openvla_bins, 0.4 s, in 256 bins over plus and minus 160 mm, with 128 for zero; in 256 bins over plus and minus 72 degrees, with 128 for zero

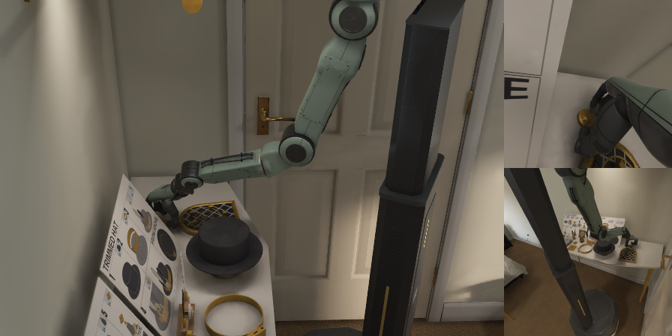R -289 176 2151, -2 84 54, -77 -36 53, 29, tips 22 23 129, 22 90 130, 8 52 90, -13 48 79. Base. Camera 1307, 0 -85 -53

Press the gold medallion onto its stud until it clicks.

128 133 131 128 128 128 46 128 133 128 128 123 128 128 128 128 128 128 128 128 128 128
